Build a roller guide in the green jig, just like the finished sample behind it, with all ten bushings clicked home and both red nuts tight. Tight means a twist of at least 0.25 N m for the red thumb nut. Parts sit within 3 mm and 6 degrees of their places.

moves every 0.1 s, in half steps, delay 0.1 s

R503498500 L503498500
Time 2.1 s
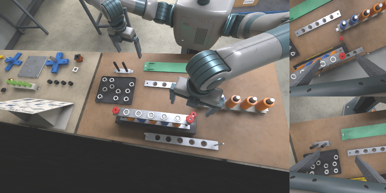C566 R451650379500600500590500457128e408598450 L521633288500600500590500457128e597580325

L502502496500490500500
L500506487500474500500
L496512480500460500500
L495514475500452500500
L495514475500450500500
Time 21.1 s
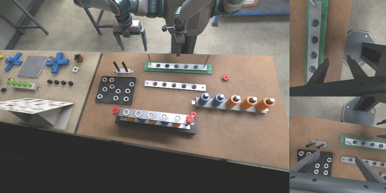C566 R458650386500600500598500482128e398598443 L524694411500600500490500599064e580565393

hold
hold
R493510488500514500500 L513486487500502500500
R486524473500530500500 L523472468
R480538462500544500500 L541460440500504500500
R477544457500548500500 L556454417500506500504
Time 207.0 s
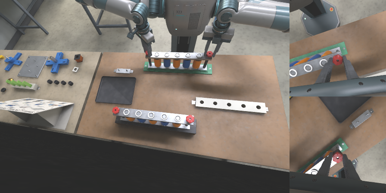C566 R475670393500600499453501588036e404592438 L565669378500600499590500456036e647614361

R500498503501646502500 L497500505501662502500
R500498503501564502500 L497500505501662502500e477564472
R500498503501470502510 L498500504501656502500
R500498503500394500500e482536478 L498500504501616502500
R500498503500358500500
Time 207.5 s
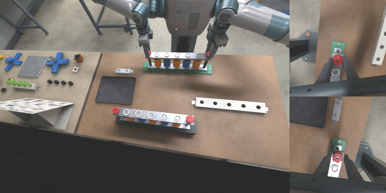C566 R475670393500600500494500600046e406587440 L565670378500600500497500400036e642628355

R500498503500344500500
R501498502500340500500e479550471
R501498502500338500500
R501498502500338500500e484544474
R501500502500338500500
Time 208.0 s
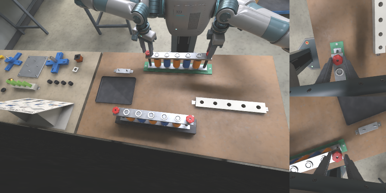C566 R476669393500600500414500551046e403595436 L565670378500600500485500401036e642629355

R501500502500340500500
R500500503500340500500e488544473
R500498503500338500500
R500498503500338500500e491540476
R500498503500338500500
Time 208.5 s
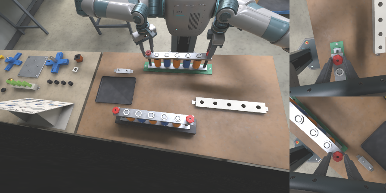C566 R476669393500600500422500437046e399605430 L565670378500600500485500401036e642629355

R501500502500338500500e495538475
R501500502500338500500
R500500500501338502500e497536474
R501498502500340500500
R500498503500340500500e498538476
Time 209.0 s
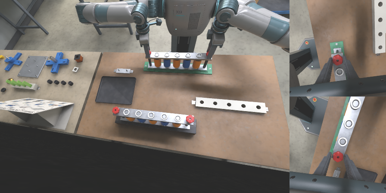C566 R475670393500600500511500401046e398611427 L565670378500600500485500401036e642629355

R500498503500340500500
R500498503500338500500e501536476
R501500502500338500500
R501500502500338500500e502538475
R501500502498338501500
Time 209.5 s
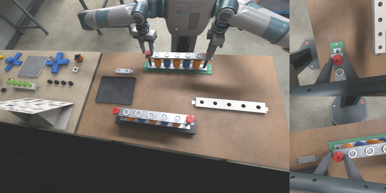C566 R475669393501600500597499476046e398620422 L565670378500600499484499401036e642629355

R501498502498338501500e504538473
R501498502498346501500
R501498502501388502500
R500500503501436502500
hold
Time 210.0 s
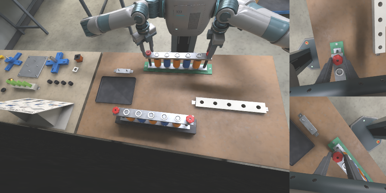C566 R476669393500600500581500559046e398626418 L565670378500600499484499401036e642629355

hold
hold
R500498500
hold
R501498502500508500460 L500500503501492502510
R501498502500548500460e498486510 L500500503503452500500e512484508
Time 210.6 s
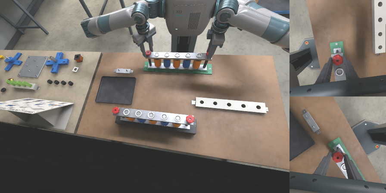C566 R475669393500600500577500564046e398627417 L565670378500600499485499401036e642629355

R501498502500596500461 L500500503503404500500
R498498501500636500500e496466524 L501498502503366500500e523454522
R498498501498654501500 L501498502501348502500
R498498501498662501500e498460525 L500498500500340500500e522446526
R498498501498662501500 L498498501500338500500
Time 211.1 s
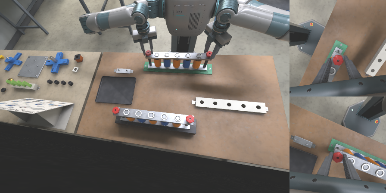C566 R476670393500600500600500498037e398622420 L565670378499600500553500415046e645623357

R498498501498664501500e499460524 L498498501500338500500e517444527
R497498500500664500500 L500498503501338502500
R496498501500664500500e502460524 L501498502501338502500e515448531
R496498501500664500500 L501498502501338502500
R496498501498664501500 L498498501500338500500e510446531
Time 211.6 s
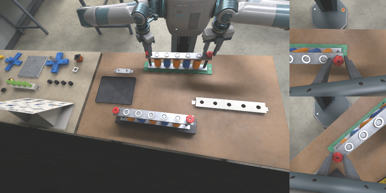C566 R476670393501600500542500409037e398615424 L565670378499600500599501510046e648612363

R495498504500664503500e505460522 L498498501500338500500
R495498504501664502500 L498496501500338500500
R495498504501664502500e508458522 L500496503500338500500e505446535
R495498504501664502500 L500498503501338502500
R495498507501664502500e511458522 L500498503500338500500e502444537
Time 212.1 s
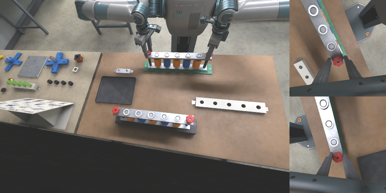C566 R476670393501600500437500422037e399607429 L565670378500600500535500594046e649601369

R495498507501664502500e511458522 L500498503500338500500
R497498505500664500500e513456523 L500498503500338500500
R498498507502664499500 L500496503500338500500
R498498507502664499500e516456523 L500498503500338500500e492442543
R498498507502664499500 L500498503500338500500
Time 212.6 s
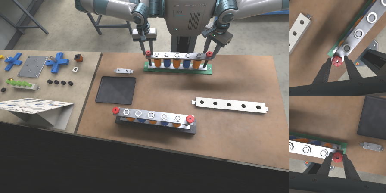C566 R476670393500600499402500522037e401599433 L565670378500600500431499573046e649589377

R498498507502664499500 L500498503500340500500e484438550
R499498506500664500500e523452525 L500498503500340500500
R499498506500646500500 L501498502500338500500
R499498506500564500500 L501496502500338500500e469432559
R501498504501470502510 L500496500500354500500
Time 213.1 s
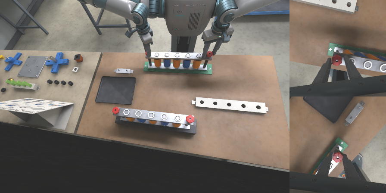C566 R475670393500600500472500596037e405590439 L565670378499600500404500471046e646577387

R500498503501394502509e488530479 L500496500500436500500
R500498503501358502500 L500498500500532500460
R501500502500344500500 L501500502498608501460e522550454
R503500500500340500500 L503502500498644501460
R501500502500338500500e484544474 L503500500498656501500e524564444
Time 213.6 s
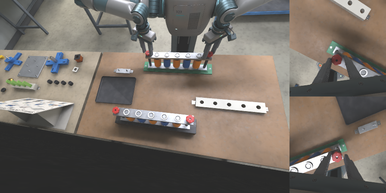C566 R475670393500600500415500553046e403595436 L565670378499600500407500462046e644574390

R501498502500338500500 L501500502498658501500
R500498503500338500500e488542476 L501498502498660501500
R501498502500340500500 L494498502500662503464
R500500503500340500500e491540476 L494498502500662503500e512566451
R500500503500338500500 L494498502500662503500
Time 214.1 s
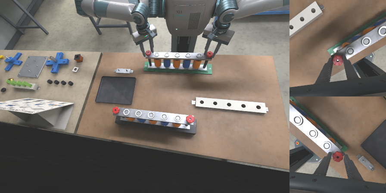C566 R476670393500600500421500439046e399605430 L566670378500600500432500573036e649589378

R500498503500338500500e494538477 L494498502500662503500e504560458
R498498501500338500500 L494498502500662503500
R498500501500338500500e497538477 L494498502500662503500e501560460
R500500503500338500500 L494498502500660503500
R498500504501340502500e498536476 L493498504501660502500e496558464
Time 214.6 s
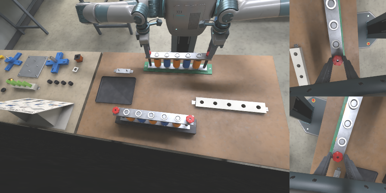C566 R476670393500600500508500400046e398611427 L566670378500600500524500597036e650598371

R498500504501340502500 L494498505501662502500e495558465
R500498503501338502500 L494498505501662502500e493556467
R500498503500338500500 L494498505501662502500e491558466
R500498503500338500500 L494498505501662502500e488558466
R500500503500338500500 L494498505501662502500e486560467
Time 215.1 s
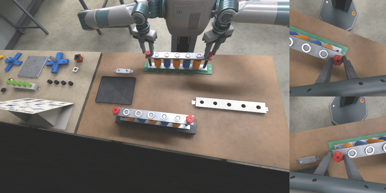C566 R476670393500600500593500463046e398618422 L566670378500600500597500522036e649608365

R500500503500338500500 L494498505501662502500e485560469
R500500503500338500500 L495498504500662500500e483558470
R498498501500340500500 L497498505500662500500
R498498501498356501500 L497498505500662500500e479560471
R498500501498438501500 L497498505500662500500
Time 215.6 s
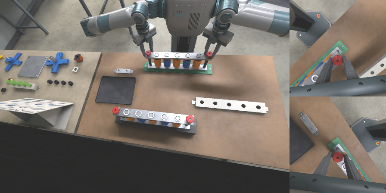C566 R475670393500600500568500573046e398628417 L565670378500600500555500416036e645622358

R500500503500532500460e500490503 L498498504500646500500e479556478
R500500503501606502460 L497498503500564500500
R500498503500642500463e497462521 L497498503500468500510e507488505
R500498503500656500500 L497498503501394502500
R498498501500662500500e498460523 L500498503500356500500e522450523
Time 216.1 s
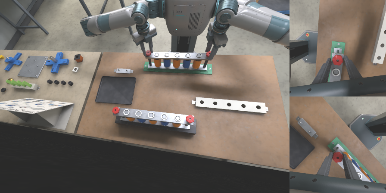C566 R476670393500600500592500539036e398626418 L565670378500600500518500402046e643627356

R498498501500662500500 L500498503500344500500
R498498501500664500500e499460524 L500498503500340500500e520446528
R498498501500662500500 L498498501501340502500
R497498503500662500500e502462524 L498498501501338502500e518446529
R497498503500662500500 L501498502501338502500
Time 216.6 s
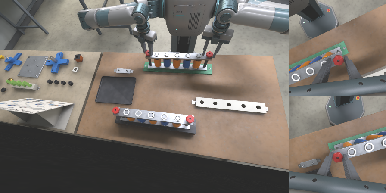C566 R476670393500600500576500435036e398618422 L565670378500600500594500467046e647616360

R497498503500664500500e502462524 L500498503500338500500e514444530
R497498503500664500500 L500498503502338499500
R495498504500664500500e505460525 L498498501500338500500e508446532
R495498504500662500500 L498498501501338502500
R495498504501660502500e506460523 L500498503500338500500e508446535
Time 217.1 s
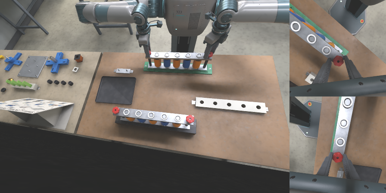C566 R476670393501600500475500403036e398611427 L565670378500600500571500570046e649606366

R495498504501650502500 L500498503500340500500
R497498505501634502500 L500496503500340500500e501444536
R497498505501606502500 L500496503500338500500
R497498505501582502500 L500496503500338500500e497442541
R497498505501564502500 L500498503500338500500
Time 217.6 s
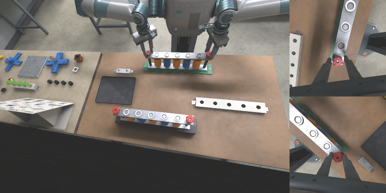C566 R476670393500600499408500461036e400604431 L565670378500600500469500595046e649595373

R497498505500556500500 L500498503500338500500e493440545
R498498507500552500500 L500498503500338500500
R498498507502550499500e505484509 L500498503500340500500e485436548
R498498507502550499500 L500498503500340500500
R498498507502552499500 L500498500500338500500
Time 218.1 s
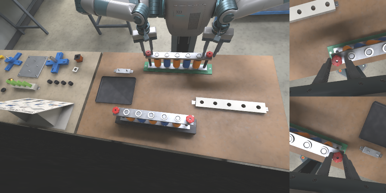C566 R476670393500600499400500498036e401601433 L565670378500600501401499515046e648583382

R498498507502552499500 L500498503500338500500e470434558
R498498507502552499500 L498496501500346500500
R498498507502552499500 L500496503500388500500
R499498506500550500500 L501496502500436500500
R498498504501538502500
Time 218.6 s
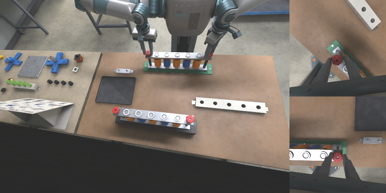C566 R476670393500600499406500535036e402598434 L565670378499600500435500424046e642569394

hold
hold
hold
L500498503
hold
L500498503500508500460
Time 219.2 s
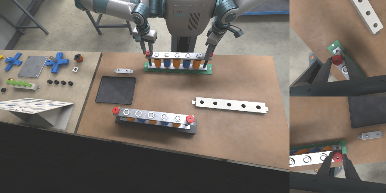C566 R476670393500600500410500543036e402597435 L565670378499600500438500422046e642569394

L500500503500548500460
L498500501500594500490e518540459
L498500501498632501490
L498500501498650501490
L497500500498658501500e523568440
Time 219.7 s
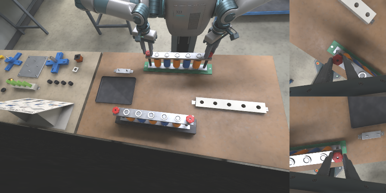C566 R476670393500600499410500543036e402597435 L565670378500600500413500451037e644573390

L497498500498660501500
L496498498498660501500
L494498499498660501500e512564449
L494500499500660503500
L493500501500660503500e507560455
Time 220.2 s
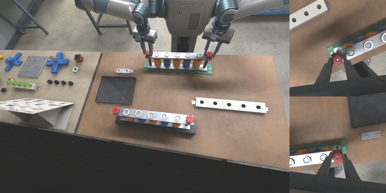C566 R476670393500600500410500544036e402597435 L566670378500600500422500562037e649589378

L493500501500660503500
L491500502500660503500
L491500502500660503500e501560460
L491500502500658503500e498558463
L491500505501648504500e499554467
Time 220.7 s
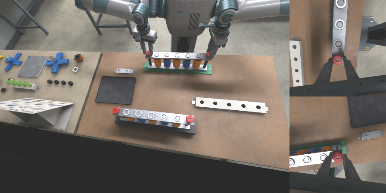C566 R476670393499600500410500544036e402597435 L566670378501600500518500598037e650599370

L491498505503632503500e496550470
L491498505503606503500
L492500506501582502500
L492498506501564502500
L492498506501556502500
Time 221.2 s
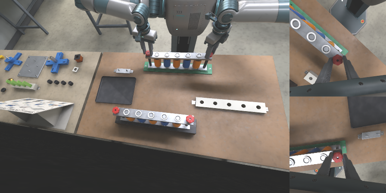C566 R476670393500600500410500544036e402597435 L566670378500600500580500560037e649606366

L492498506501554502500
L492498506501552502500e495520488
L494498505501552502500e497518490
L494498505501552502500e497518490
L494500505501552502500e495520488
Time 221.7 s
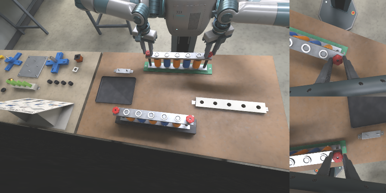C566 R476670393500600500410500544036e402597435 L566670378500600499596500528037e649610364

L494500505501552502500
L494500505501552502500
L495500507501552502500
L495500507501552502500
L495500507501552502500
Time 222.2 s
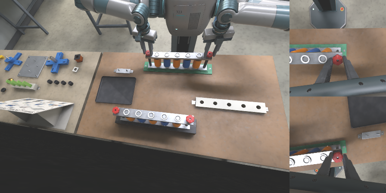C566 R476670393500600500410500544036e402597435 L566670378500600500600500493037e648613362

L497500505501552502500e495520491
L497500505501552502500
L497500505501552502500
L497500505501552502500
L497500505501552502500
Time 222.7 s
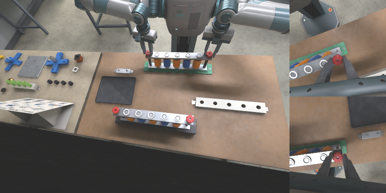C566 R476670393500600500410500544036e402597435 L565670378500600500590500457037e646617360

L497500505501550502500
L497500505501538502500
hold
hold
hold
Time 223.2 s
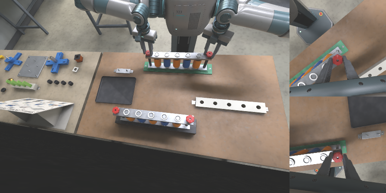C566 R476670393500600500410500544036e402597435 L565670378500600500577500436037e646619359

hold
hold
L498500504501518502500e502508499
L498500504501534502500
L498500504501546502500
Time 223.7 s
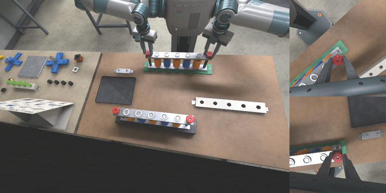C566 R476670393500600500410500544036e402597435 L565670378500600500574500432037e646620359

L498500504501552502500
L498500504501552502500e496520493
L498500504501552502500
L498500504500544500500
L498500504500534500500
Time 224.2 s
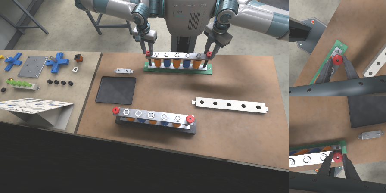C566 R476670393500600500410500544036e402597435 L565670378499600500549501413037e645623358

L500498503500526500500
L500498503500522500500
L500498503500520500500
L500498503500520500500
L500498503498528501500
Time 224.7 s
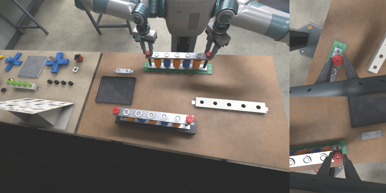C566 R476670393500600500410500544036e402597435 L565670378500600500532500405036e644625356

L500498503498538501500
L500498503498548501500e495518494
L500500503500550500500
R500498503500500500500 L500498503500488500500
L501498502500472500500
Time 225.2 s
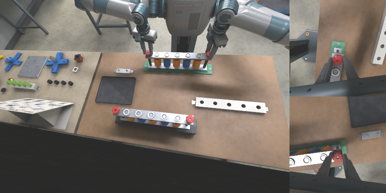C566 R476670393500600500410500544036e402597435 L565670378499600500510500401036e643627356

hold
hold
hold
R500498503500500500516 L500498503500494500516
R500496503 L500496503500496500500
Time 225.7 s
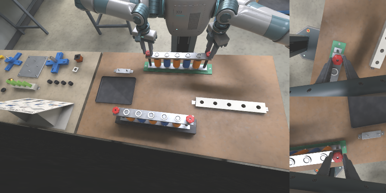C566 R476670393500600500410500544041e402597435 L565670378499600500523500403036e643626356

R501494502 L501494504
R501490502 L501490502
R501474502 L501476502
R498456501 L503456503
R485438504 L516438513
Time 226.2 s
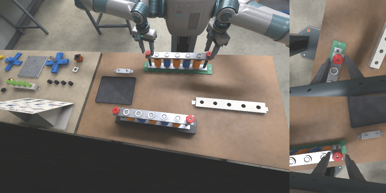C566 R475667393500600500410500544052e402596436 L565667378499600500524500403052e643625356

R466428509 L530428524e521456522
R439424514 L551424541e541450534
R420424516 L567424553e553452542
R417436516 L569436555e554462541
R429452514 L559452547e546474534
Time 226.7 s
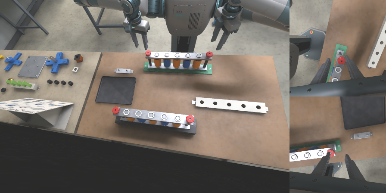C566 R466654395501600500410501544052e398597443 L573654384499600500524500403052e648617361

R454470510 L538472531e529484523
L521486516
hold
hold
hold
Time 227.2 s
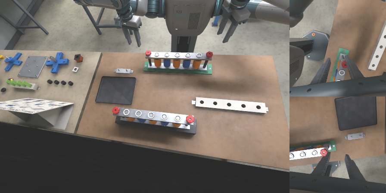C566 R458649396501600500410501543052e395600450 L579650389499600500524500403052e655613366

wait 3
R504498502
L504498502
hold
hold
L501500502
